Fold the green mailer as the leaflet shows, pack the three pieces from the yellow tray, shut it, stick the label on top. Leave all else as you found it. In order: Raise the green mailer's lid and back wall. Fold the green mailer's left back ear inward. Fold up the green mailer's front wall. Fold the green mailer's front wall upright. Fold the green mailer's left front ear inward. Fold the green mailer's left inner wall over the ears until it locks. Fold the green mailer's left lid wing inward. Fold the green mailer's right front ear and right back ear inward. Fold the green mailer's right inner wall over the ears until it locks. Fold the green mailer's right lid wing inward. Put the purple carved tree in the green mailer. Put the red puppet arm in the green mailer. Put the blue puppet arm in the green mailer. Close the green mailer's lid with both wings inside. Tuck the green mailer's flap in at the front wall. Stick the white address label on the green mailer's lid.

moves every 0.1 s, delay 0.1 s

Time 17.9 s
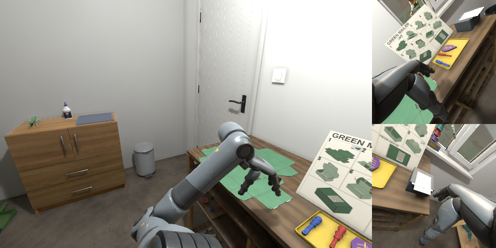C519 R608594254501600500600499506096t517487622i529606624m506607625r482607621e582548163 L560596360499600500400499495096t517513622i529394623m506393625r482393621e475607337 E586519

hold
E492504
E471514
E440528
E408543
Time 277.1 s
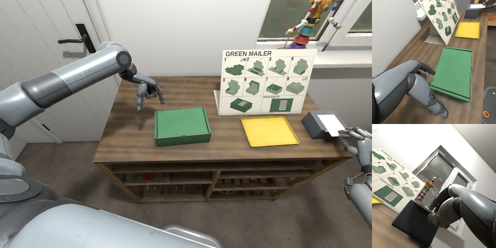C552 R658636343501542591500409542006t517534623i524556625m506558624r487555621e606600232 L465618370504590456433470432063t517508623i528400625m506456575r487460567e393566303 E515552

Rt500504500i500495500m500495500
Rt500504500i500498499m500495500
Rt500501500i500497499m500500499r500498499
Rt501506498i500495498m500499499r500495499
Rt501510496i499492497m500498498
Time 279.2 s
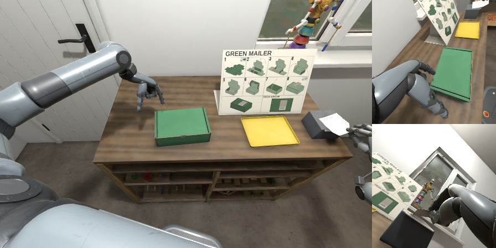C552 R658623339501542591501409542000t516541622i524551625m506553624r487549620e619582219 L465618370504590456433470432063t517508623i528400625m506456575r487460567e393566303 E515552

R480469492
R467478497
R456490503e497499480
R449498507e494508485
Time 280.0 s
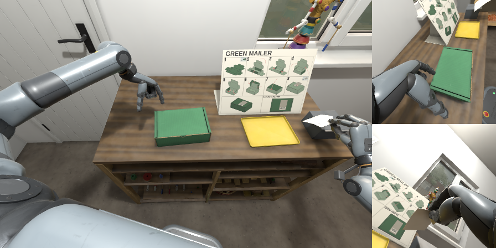C552 R628612340501542591501409542000t516540623i524551625m506552624r487549620e615583204 L465618369504590456433470432063t517508623i528400625m506456575r487460567e393566303 E515552

R448502507e475534495
R448502507e469537497
R448502507e459542499
R448500507e467531502
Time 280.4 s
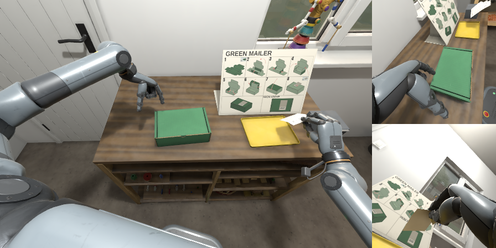C552 R602613344501542591501409542000t516540623i524551625m506552624r487549620e598604201 L465618370504590456433470432063t517508623i528400625m506456575r487460567e393566303 E515552

R448499507e492509507
R448499508t502507497i499492497m500496498e508498513
R449501508t502508497e507499516
R449502507t502509497i499491497e501504518
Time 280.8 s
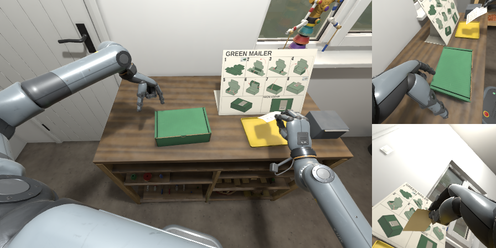C552 R579612347501542591501409542000t516540623i524551625m506552624r487549620e597607206 L465618370504590456433470432063t517508623i528400625m506456575r487460567e393566303 E515552

R448501507e495508519
R448501507e490511520
R448501507500499500500t503510497e485513520
R449501506500498501500e482515519
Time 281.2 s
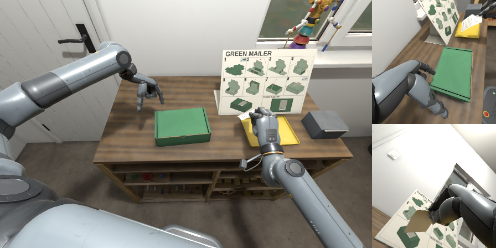C552 R556613351501542591501409542000t516540623i524550625m506551624r487549620e593612215 L465618370504590456433470432063t517508623i528400625m506456575r487460567e393566303 E515552

R450501506500497502500e480514519
R450502506499497502500e477513519
R450502506499497503500e475512519
R450502506500497504500
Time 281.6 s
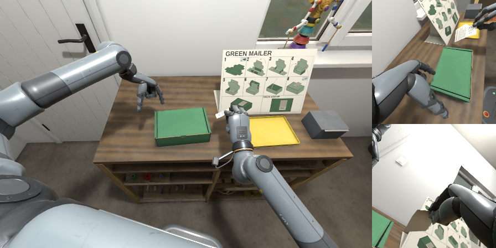C552 R534614354497543590501410543000t516540623i524550625m506551624r487549620e583618224 L465618370504590456433470432063t517508623i528400625m506456575r487460567e393566303 E515552

R450503506500496503500
R452502506500496503500
R457501505500497503500
R463501504500497503500
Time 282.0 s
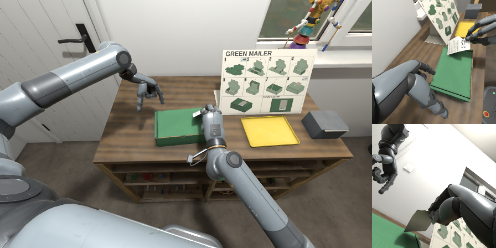C552 R512614357490542590504410542000t516540623i524550625m506551624r487549620e571622232 L465618370504590456433470432063t517508623i528400625m506456575r487460567e393566303 E515552

R472501503
R483501502500499501500
R493500501
hold
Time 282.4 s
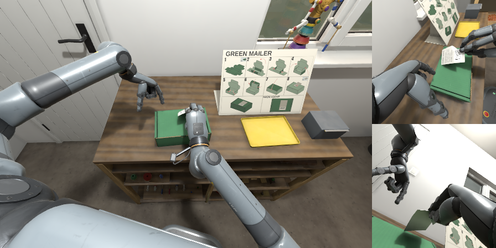C552 R502615359487541590505410542000t516540623i524550625m506551624r487549620e566622235 L465618370504590456433470432063t517508623i528400625m506456575r487460567e393566303 E515552

hold
R500510496499499500500 L507503500
R500520493 L515506501
R501523492 L521507502
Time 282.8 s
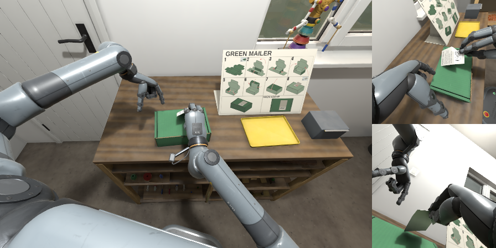C552 R501618358486542590505410543000t516540623i524550625m506551624r487549620e566623233 L467619370504590456433470432063t517508623i528400625m506456575r487460567e395568304 E515552

R501522492 L522507503
R500519493 L519507501
R500515495 L516505501
R500509497 L517506500
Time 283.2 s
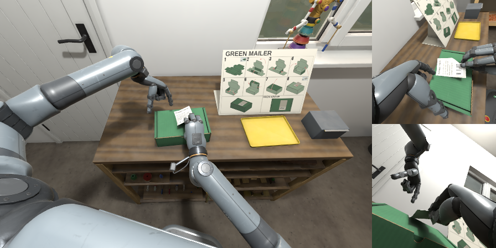C552 R501627355486542590505410543000t516540623i524550625m506551624r487549620e565623231 L476622370504589455433469432063t517508623i528400625m506456575r487460567e399571307 E515552

L519508500500500500500
L521510500
R500500500 L522511500
L516513498
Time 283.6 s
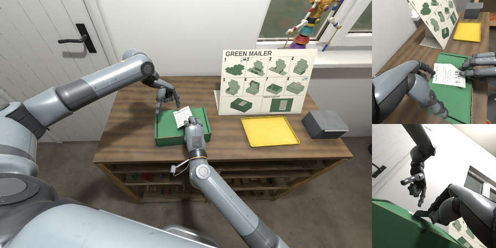C552 R501628354486542590505410543000t516540623i524550625m506551624r487549620e565623231 L484626370504589455433469432063t517508623i528400625m506456575r487460567e405575311 E515552

L509515497
L504515497
L502514497
L500510498
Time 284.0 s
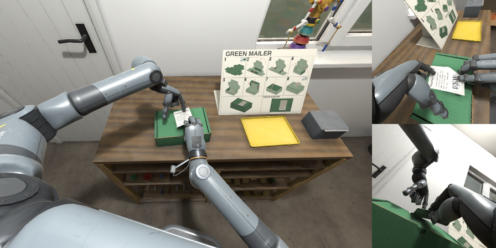C552 R501628354486542590505410543000t517540623i524551625m506550623r487549620e565623231 L489632369504590456433470432063t517508623i528401625m506456575r487460567e406578311 E515552

hold
Li500498500
hold
Rt502508497i499493497
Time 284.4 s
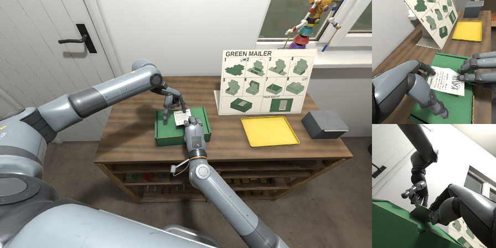C552 R501628355486542590505410543000t517540623i524551625m506550623r487549620e565623231 L489632369506590457433472432062t517508623i528402625m506456575r487460567e406578310 E515552

Rt501503499i500498499m500499499 Li500497499
Rt500499500i500501500m500501500r500501500
Rt500499500i500502501m500502500r500502500
Rt500499500i500505501m500503500r500503500 Li501496499
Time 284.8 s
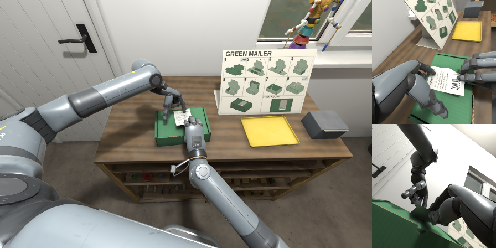C552 R501628354486542590505410543000t516538623i524550625m506550623r487549620e565623231 L489633369506590457433472432063t517508623i528401625m506456575r487460567e406578310 E515552

Rt500499499i501507501m500503500r500503500
Rt500495500i501509500m500506501r499507500
Rt501488500i501515500m500511501r499509500
Rt501487500i501511499m500510501r499510501
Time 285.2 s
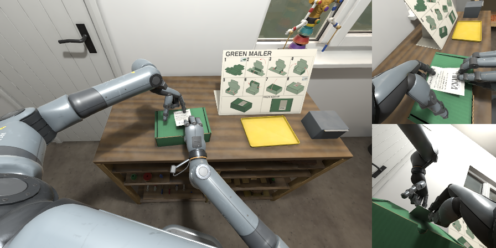C552 R501628355486542590505410543002t516536623i524555626m506554623r487553620e566623231 L489633369506590457433472432063t517508623i528401625m506456575r487460567e406578310 E515552

Rt501489500r499508501
Rt501493500
Rt501497500r500503500 Li501495499
Rm500501500
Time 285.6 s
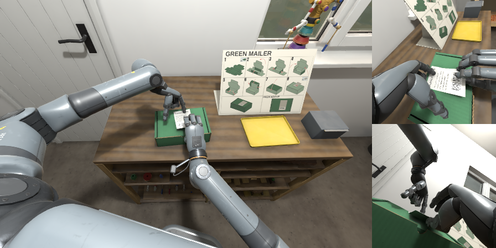C552 R501628355486542590505410543027t516521623i525565625m506564624r486564621e565623231 L489633369506590457433472432063t517508623i528401625m506456575r487460567e406578310 E515552

Rt502501500
Rt501503500
Rt501504500
Li501495498
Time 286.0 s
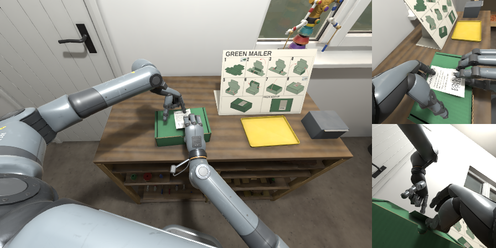C552 R501628355486542590505410543026t518522623i525565625m506565624r486565621e565623231 L489633369505590457432471432063t517508623i528400626m506456575r487460567e406578310 E515552

Rt500503500
hold
Rt499502500
Rt499502500
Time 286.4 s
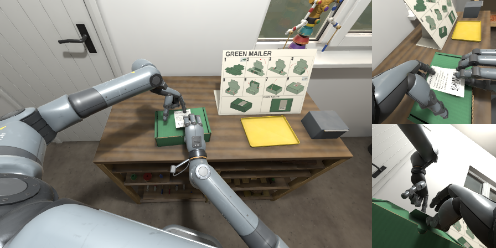C552 R501628355486542590505410543023t518526623i525565625m506565624r486565621e565623231 L489633369506590457432471432063t517508623i528400625m506456575r487460567e406578310 E515552

hold
R501501497
R502501494 Li501497499
R501500492
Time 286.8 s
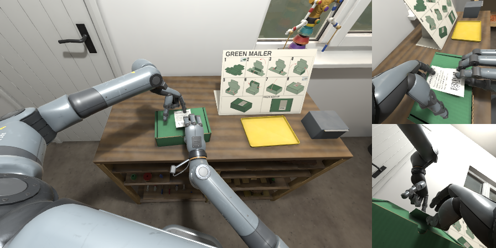C552 R501628354486542590505410543022t517526624i525566625m506565624r486565621e566623230 L489633369506590457432472432063t517508623i528400625m506456575r487460567e406578310 E515552

R501499489
R501499486
R502499484
R503497479
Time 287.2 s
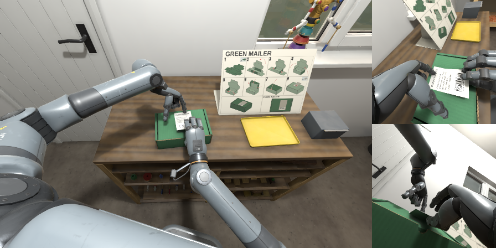C552 R502628349486542590505410543022t517526624i525566625m506565624r486565621e567623226 L489633369506590456432472432063t517508623i528400625m506456575r487460567e406578310 E515552

R509496475
R522493483t500501500
R534490494
R539488500t500501500 Li500498500
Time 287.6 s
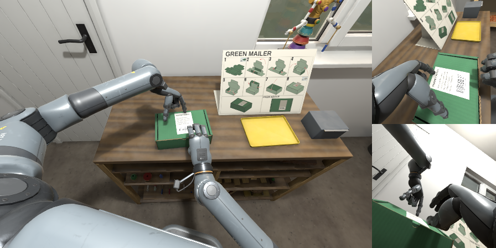C552 R509625341486542590505410543021t517528624i525566625m506565624r486565621e575621217 L489633369506590457432471432064t517508623i529399624m506456575r487460567e406578311 E515552

R538488502
R531490502 Li500498499
R523493502 L499504500i500498499
R511497502 L499498499
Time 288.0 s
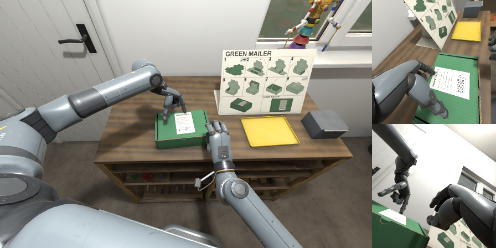C552 R523620340486542590505410543020t517528623i525566625m506565624r486565621e583617213 L489633369506590457432471432063t517508623i529399625m506456575r487460567e406578310 E515552

L500490497e498491503
L502487490i500501500
L503490481
L502496477i500502501
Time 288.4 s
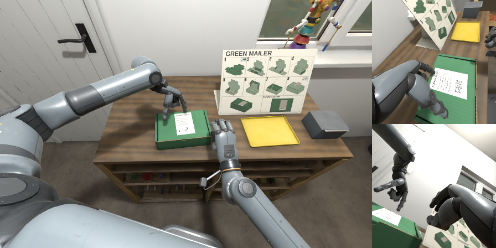C552 R525620340486542590505410543020t517528623i525566625m506565624r486565621e584617212 L489629365504590456433470432064t517508623i529399624m506456575r487460567e403575309 E515552

R500500499 L502503480
L502512489
L501514496
L501501495
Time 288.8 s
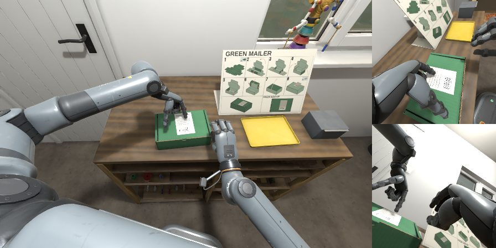C552 R525620340486542590505410543020t517528623i525566625m506565624r486565621e584617212 L490632359504590456433470432063t517508623i528400625m506456575r487460567e401577307 E515552

L501486489
L502487480
L503498474
L502510481
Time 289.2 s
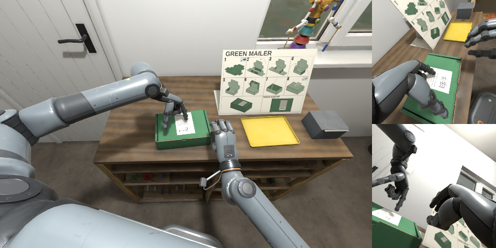C552 R525620340486542590505410543020t517528623i525566625m506565624r486565621e584617212 L490628352504590456433470432063t517508623i528400625m506456575r487460567e397575304 E515552

L500516492
L500502498
L498483501
L489473507
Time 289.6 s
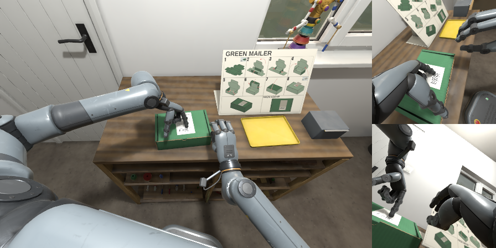C552 R525620340486542590505410543020t517528623i525566625m506565624r486565621e584617212 L490630348504589455433469432063t517508623i528400625m506456575r487460567e396575303 E515552

L479473513
L469479515
L462486515
L459490514
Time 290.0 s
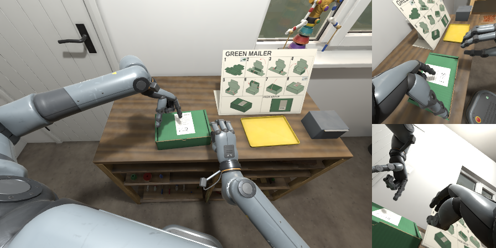C552 R525620340486542590505410543020t517528623i525566625m506565624r486565621e583617212 L480620354504590456433470432063t517508623i528400625m506456575r487460567e391567300 E515552

L459490514
L463492512
L468493510
L475495508
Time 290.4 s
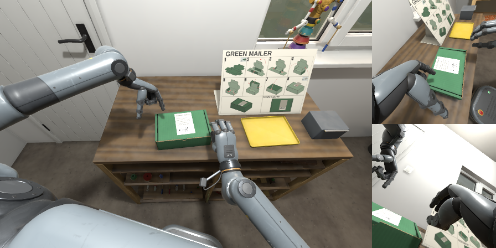C552 R525620340486542590505410543020t517528623i525566625m506565624r486565621e584617212 L463616360504589456433470432063t517508623i528400625m506456575r487460567e387561296 E515552

L483496506
L491498503
hold
hold
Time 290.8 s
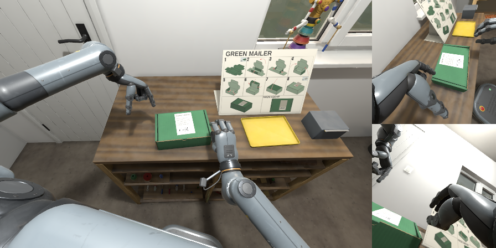C552 R525620340486542590505410543020t517528623i525566625m506565624r486565621e584617212 L457615363504589455433470432063t517508623i528400625m506456575r487460567e386560295 E515552

hold
hold
hold
hold
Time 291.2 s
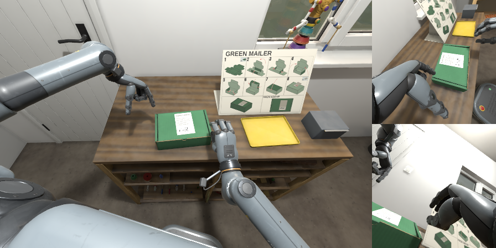C552 R525620340486542590505410543020t517528623i525566625m506565624r486565621e584617212 L457615362504589455433469432063t517508623i528400625m506456575r487460567e386560295 E515552

hold
hold
hold
hold
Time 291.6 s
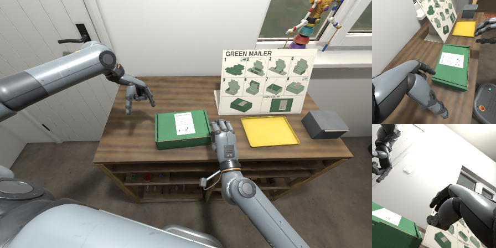C552 R525620340486542590505410543020t517528623i525566625m506565624r486565621e584617212 L457615362504589455433469432063t517508623i528400625m506456575r487460567e386560295 E515552

done
